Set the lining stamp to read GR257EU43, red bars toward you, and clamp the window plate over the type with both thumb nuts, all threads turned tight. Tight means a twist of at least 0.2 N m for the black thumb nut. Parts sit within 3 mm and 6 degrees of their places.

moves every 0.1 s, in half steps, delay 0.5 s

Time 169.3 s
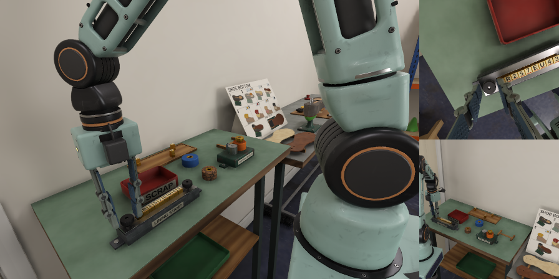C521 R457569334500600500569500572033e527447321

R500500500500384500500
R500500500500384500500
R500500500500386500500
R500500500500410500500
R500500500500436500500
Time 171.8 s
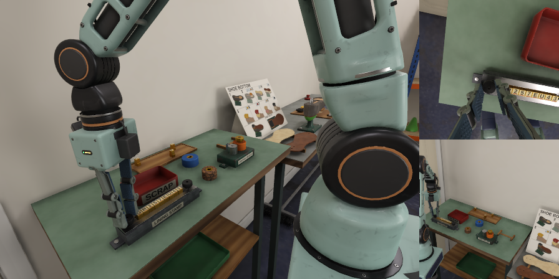C521 R457569334500600500545500589025e527447321

R500500500500546500500
R500500500500546500500
R500500500500546500500
R500500500500546500500
R500500500500544500500
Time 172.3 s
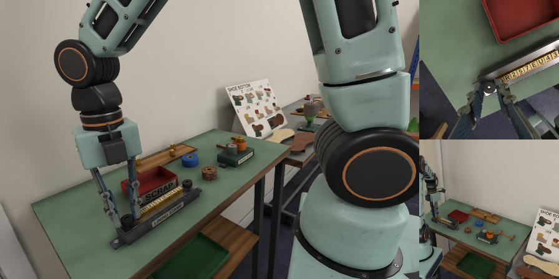C521 R457569334500600500585500552025e527447320

R500500500500534500500
R500500500500498500500
hold
hold
hold
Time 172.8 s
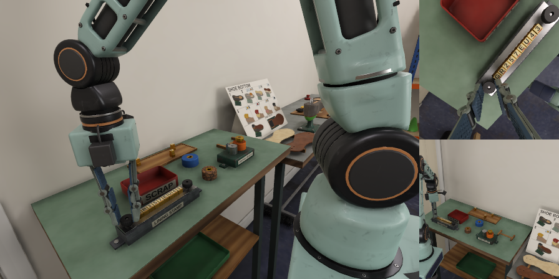C521 R457569334500600500599500512025e527447319

hold
R500500500500506500500
R500500500500512500500
R500500500500514500500
R500500500500514500500
R500500500500510500500
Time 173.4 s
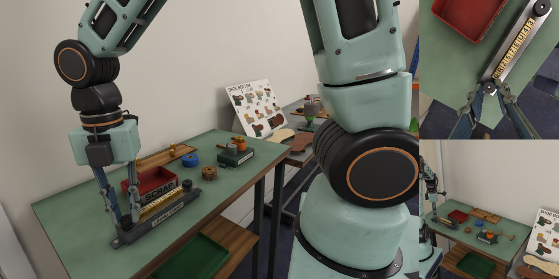C521 R457569334500600500600500509025e527447319

hold
hold
R500500500500512500500
R500500500500522500500
R500500500500534500500
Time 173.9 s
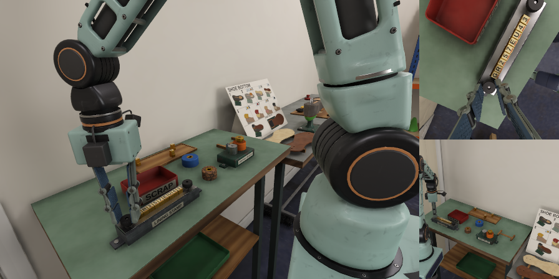C521 R457569334500600500600500500026e527447319

R500500500500542500500
R500500500500546500500
R500500500500544500500
R500500500500534500500
R500500500500528500500
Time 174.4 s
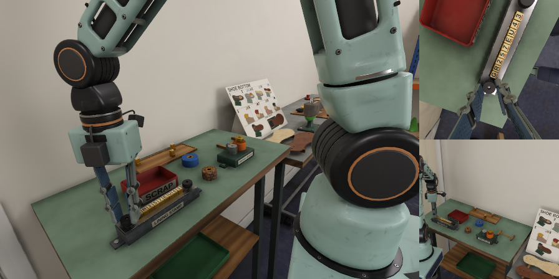C521 R457569334500600500599500488026e527447319

R500500500500516500500
hold
hold
R500500500500502500512
hold
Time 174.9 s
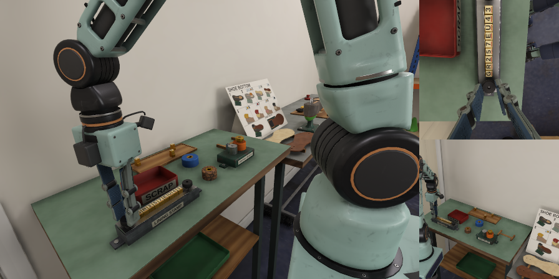C521 R457569334500600500587500451026e526447318

hold
hold
R500488500
R502468503500498500500
R517450520500494500500
R540444545500488500500
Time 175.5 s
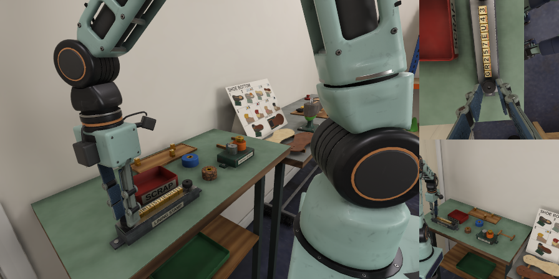C521 R457569334500600500586500448038e526447318

R562452569500482500500
R573472580500480500500
R578492587500478500500
R577508585502478499500
R563524573500482497500
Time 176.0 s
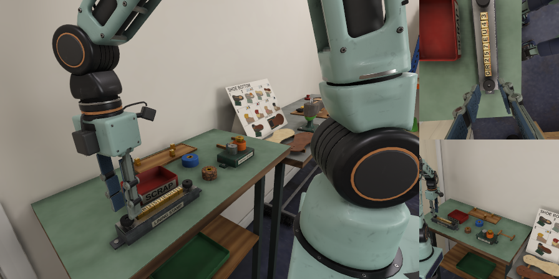C521 R460561337500600500587500451038e535445317

R547540555500486497500
R530546535502490499500
R512536513
R502528503
R498520501
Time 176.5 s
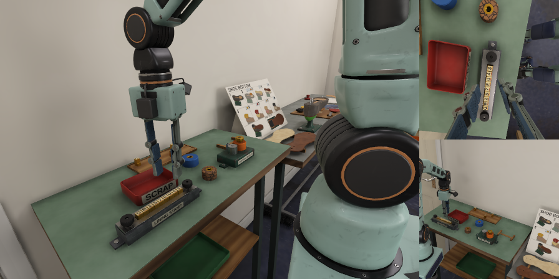C521 R479556357499600500595501467038e545443318

R500514500
R500510500
R500506500
hold
hold
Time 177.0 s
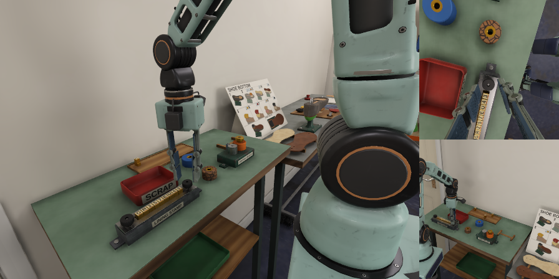C521 R486566365500600500597500475038e541444321

R500500500500500500483
R497500500
R497500500500508500500
R500500500500520500500
R500500500500534500500
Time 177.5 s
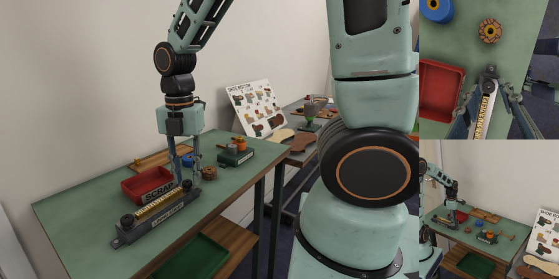C521 R486569365500600500597500475038e540444322

R500500500500542500500
R500500500500544500493
R500500500500546500500
R500500500500548500500
R500500500500544500500
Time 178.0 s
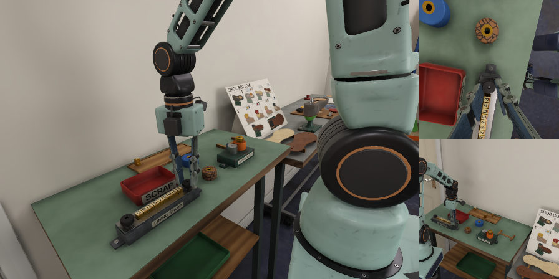C521 R486569365500600500592500461026e539444322

R500500500500536500500
R500500500500528500500
R500500500500516500500
hold
hold
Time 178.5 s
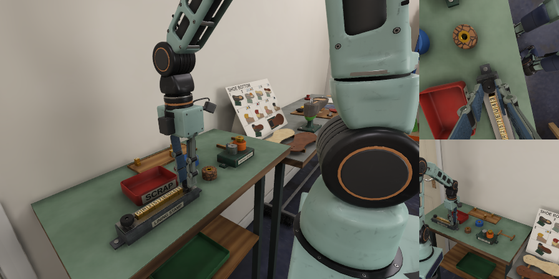C521 R486569365500600500571500429025e539444321

R500500500500502500514
hold
R500500500500500500500
hold
R500498500500500500520
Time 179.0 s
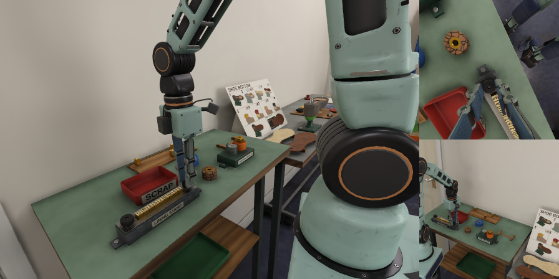C521 R486569365500600500558500419026e539444321

R500480500
R502460499
R503440498
R505430496
R511420492
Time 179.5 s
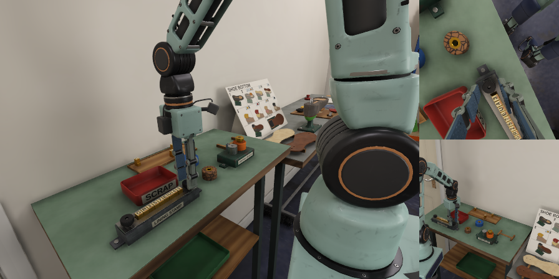C521 R486568365500600500558500419046e539444321

R519416486
R528422480
R529438479
R523458484
R516474488
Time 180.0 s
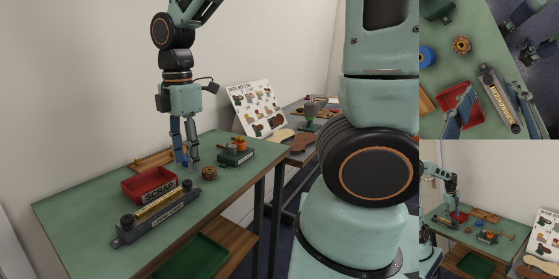C521 R487554365500600501558501418060e547443318

R508488494
hold
hold
hold
hold
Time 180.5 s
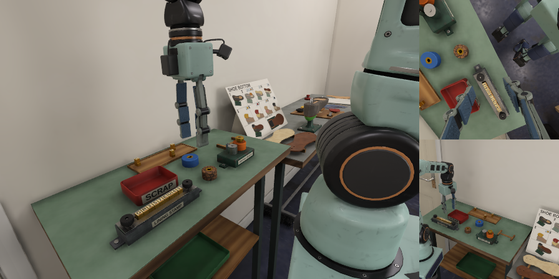C521 R493537360500600501558501418060e563443312

hold
hold
hold
hold
hold
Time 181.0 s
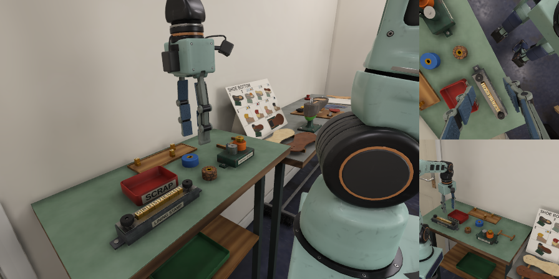C521 R494536359500600500558500418060e564443312

hold
hold
hold
hold
hold
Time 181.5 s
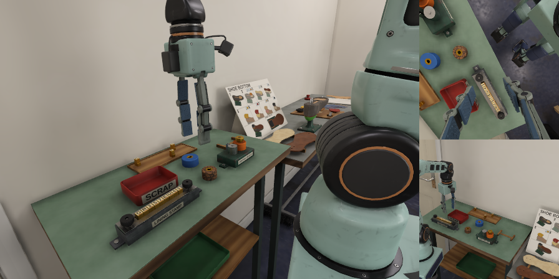C521 R494536359500600500558500418060e564443312

done
